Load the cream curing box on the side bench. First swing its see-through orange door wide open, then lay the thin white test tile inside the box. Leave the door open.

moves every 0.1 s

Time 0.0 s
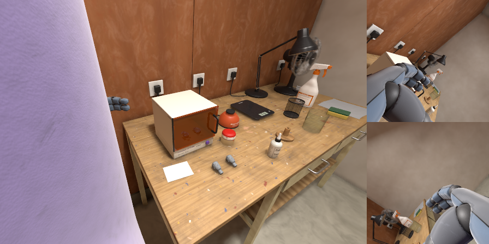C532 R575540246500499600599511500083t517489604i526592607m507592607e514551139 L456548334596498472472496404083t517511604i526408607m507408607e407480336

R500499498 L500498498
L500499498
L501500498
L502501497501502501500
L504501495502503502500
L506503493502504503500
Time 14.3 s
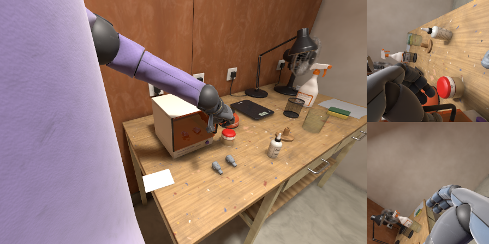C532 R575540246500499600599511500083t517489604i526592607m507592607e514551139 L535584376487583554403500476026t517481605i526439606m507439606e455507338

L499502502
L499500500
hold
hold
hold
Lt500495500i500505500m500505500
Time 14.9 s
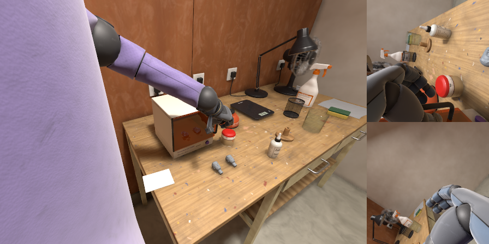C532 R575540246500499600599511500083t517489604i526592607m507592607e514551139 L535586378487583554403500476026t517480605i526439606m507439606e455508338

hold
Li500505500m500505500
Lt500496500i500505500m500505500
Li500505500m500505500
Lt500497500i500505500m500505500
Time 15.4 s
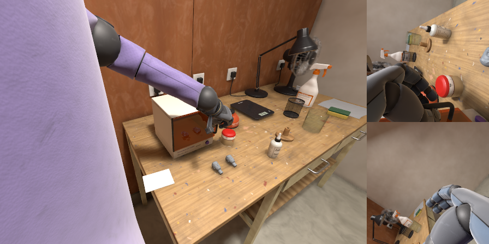C532 R575540246500499600599511500083t517489604i526592607m507592607e514551139 L535586378487583554403500476012t517475605i526447606m507447606e455508338

Lt500501500i500505500m500505500
Li500505500m500505500
Li500505500m500505500
Lt500499500i500501500m500501500
Lt500494499i500502499m500500499
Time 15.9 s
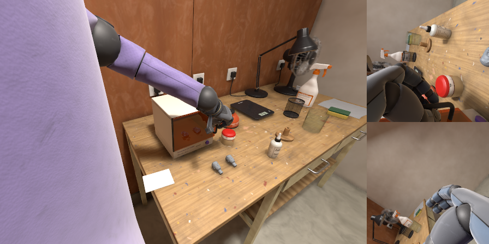C532 R575540246500499600599511500083t517489604i526592607m507592607e514551139 L535586378487583554403500476006t517475605i526454606m507454606e455508338

Lt501489498i500504498m500502499
Lt501488497i500506497m500503499
Lt501494499i500503499m500501500
Li500503499m500501500
hold
L501498497500502500500t501493498i500504498m500502499
L502498493500504500500
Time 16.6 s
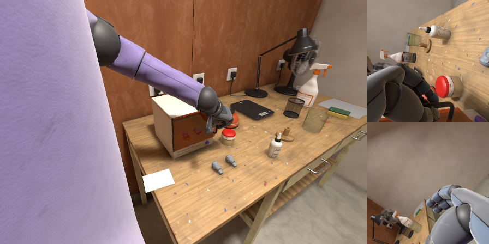C532 R575540246500499600599511500083t517489604i526592607m507592607e514551139 L535586377488583554402500478002t516472605i526455606m507455606e455508338

L503498488500506500500t501492498i500505498
L504498483500507500500t501491497m500502499
L503498480501509500500t501490497i500506498m500503499
L503498477501511500500
L502499473500512500500
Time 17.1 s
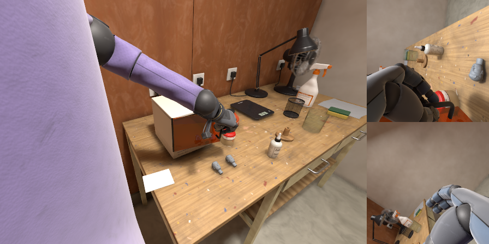C532 R575540246500499600599511500083t517489604i526592607m507592607e514551139 L537586367497583556400500495001t516471605i526455606m507455606e452508338

L500499470500513500500t501494499i500503499m500501500
L497499468500514500500t501495499
L495499466500515500500
L492499465500517501500t502494498i500504498m500502499
L488499464500518501500
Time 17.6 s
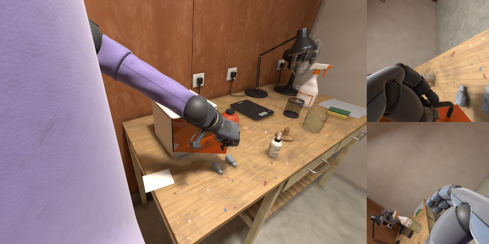C532 R575540246500499600599511500083t517489604i526592607m507592607e514551139 L536586351511583555402500520001t516471605i526454607m507454607e446507339

L485499465500517500500t502493498i500505497e486492503
L481500466500517500500t502492498i500507497m500503499
L478499467500518501500t502491497i500507496m500503498
L475500469500518501500t502490497i500508496m500504498
L472500472500518500500t503489497i500509496
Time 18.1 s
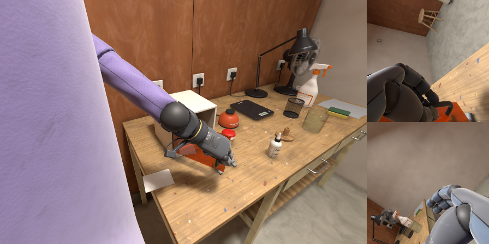C532 R578545249499499600599511501083t517489604i526592607m507592607e518556141 L528591333530583547415500553000t516470605i526455606m507455606e440508342

L470499475500518500500i500508496
L468499479501518501500t503490497
L468500482501517501500
L468500486501515500500
L468500489500515500500
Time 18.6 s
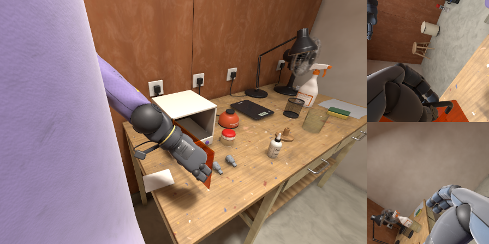C532 R578545249499499600599511501083t517489604i526592607m507592607e518556142 L514591323542583536434501575000t516470605i526454606m507454606e429503342

L470500492500514501500
L472499495501513501500
L475499497501511500500
L478500499501509500500
L482500500501508500500
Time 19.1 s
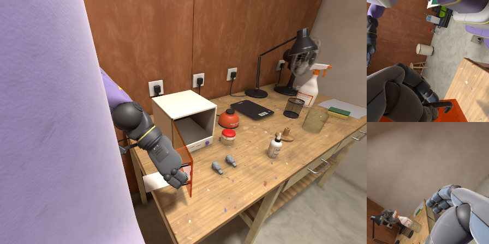C532 R578545249499499600599511501083t517489604i526592607m507592607e518556142 L499591318549583525454501589000t515470605i526455606m507455606e422498341

L486499501501506500500
L491499502501503500500
L496499502501501500500
Lt505490497
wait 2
L499499502t502495498i500504498m500502499
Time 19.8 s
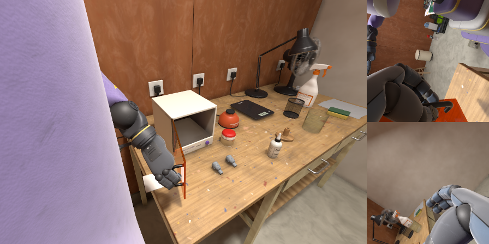C532 R578545249499499600599511501083t517489604i526592607m507592607e518556142 L496591318551583522459501591000t515470605i526455606m507455606e420496340

L498499502t499500500i500499500m500499500
L498498502t500502500i500498500m500498500
Lt500504500i500496500m500496500
Lt501510500i500488500m500489500
Lt501512500i500482499m500486500
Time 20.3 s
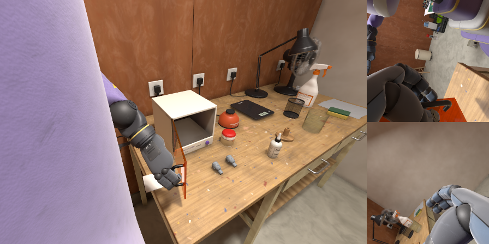C532 R578545249499499600599511501083t517489604i526592607m507592607e518556142 L496590319551583523458500591011t515475605i526448606m507448606e419496340

L498498498t502508500
L495496497i500493500m500494500
L492494495i500499500
L489493494501501500500
L486494494504503500500
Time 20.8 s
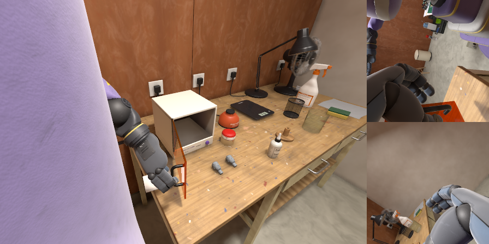C532 R578545249499499600599511501083t517489604i526592607m507592607e518556141 L492588317551583524459499591031t517483605i526436606m507436606e417494340

L485497494507504500500
L486503496510506501500
L486507498513507501500
L487510500515508501500
L486511500516509501500
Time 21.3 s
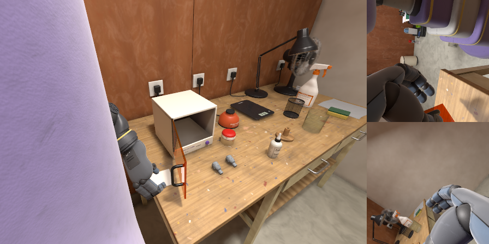C532 R578545249499499600599511501083t517489604i526592607m507592607e518556142 L485592317554577535471478593031t517483605i526437606m507437606e415492339

L487512500516509500500
L486513500516509500500
L485514501516508500500
L485514502517508500500
L485515503517508500500
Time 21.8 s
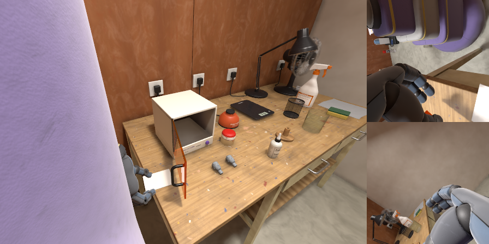C532 R578545249499499600599511501083t517489604i526592607m507592607e518556142 L478599319561564548486450585031t517483605i526437606m507437606e415495339

L486515503516508500500
L486514504516508500500
L486515504516509499500
L486515504516509499500
L487515504516508499500e506515498
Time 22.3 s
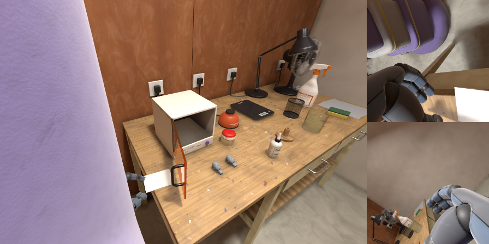C532 R578545249499499600599511501083t517489604i526592607m507592607e518556142 L471607321570547554497427568031t517483605i526437606m507437606e416502337

L487515505517508499500
L489514507517508499500
L488514506516509499500
L488514507516509498500
L489514507516509498500
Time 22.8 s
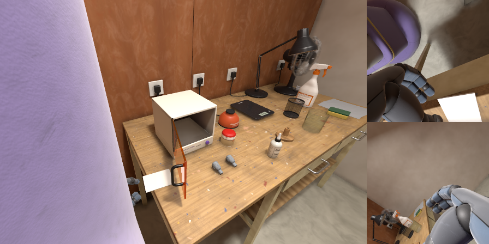C532 R575540246500499600599511500083t517489604i526592607m507592607e514551139 L462610324580528552504410542031t517483605i526437606m507437606e416506333

L490513508515509498500
L491512508515509498500
L491511508516509497500
L493510509515509497500
L494510509514509497500
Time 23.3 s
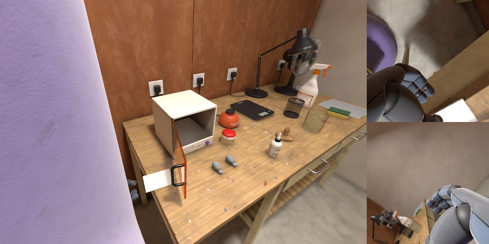C532 R575540246500499600599511500083t517489604i526592607m507592607e514551139 L458617329590509543503401515031t517483605i526437606m507437606e417516328

L498508509513508497500
L501505508511506497500
L504503507507504498500
L507501506504503499500
L508500504
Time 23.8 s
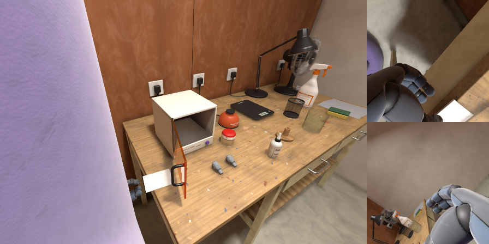C532 R575540246500499600599511500083t517489604i526592607m507592607e514551139 L460619333594500535500400500031t517483605i526437606m507437606e420523325

L505499502
L502498500
hold
L500499499
hold
Lt500495500i500504500m500504500
L502498498
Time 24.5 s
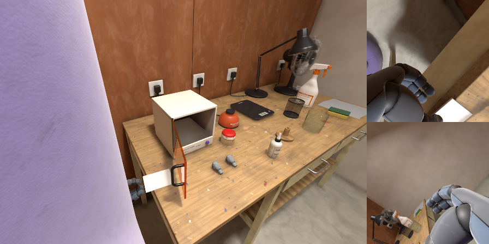C532 R575540246500499600599511500083t517489604i526592607m507592607e514551139 L462619333594500535500400500029t517482605i526437606m507437606e420523325

L503498497i500504500m500504500
L504498497i500501500m500500501
L504498498t500501500m500500501
L505498500t500499500i500502500m500501500
L505499501t500500501i500501500m500501500
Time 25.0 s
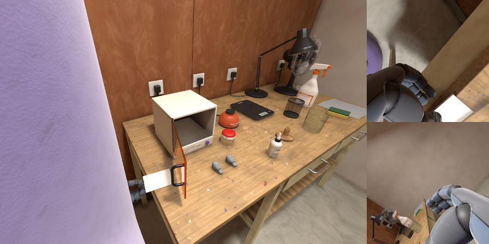C532 R575540246500499600599511500083t517489604i526592607m507592607e514551139 L464619332594500535500400500022t517479605i526441606m507441606e421523325

L504499501t500497500i500502500m500501500
L504499500t500499500i500501500
L504498500
L504498500
L503499501
